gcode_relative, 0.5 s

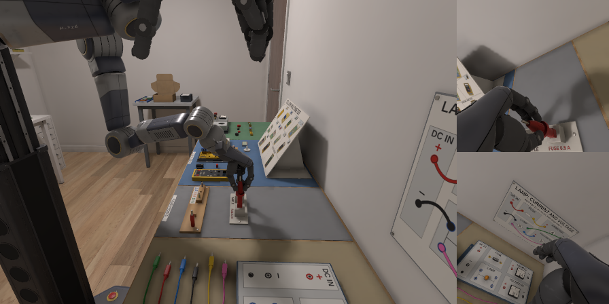R 488 -258 490, 0 0 -100, 100 0 0, 96, tips 15 -12 123, 21 106 124, 4 106 125, -13 107 122, -28 104 102. L 507 123 108, 0 0 -100, -90 -44 1, 10, tips 16 -34 124, 24 -60 125, 6 -59 125, -9 -40 60, -21 -39 54. Base. Camera 548 -510 482, -11 92 -38, 99 12 0

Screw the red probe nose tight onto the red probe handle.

T2 G91 G1 X0.0 Y0.8 Z-0.4 A0.0 B-0.3 C-55.0 S0.0
T2 M100 (thumb) -1.0 0.6 0.4
T2 M100 (middle) 0.3 0.0 0.2
T2 M100 (ring) -0.7 -1.2 -2.6
T2 M100 (little) -0.3 -1.0 -1.3
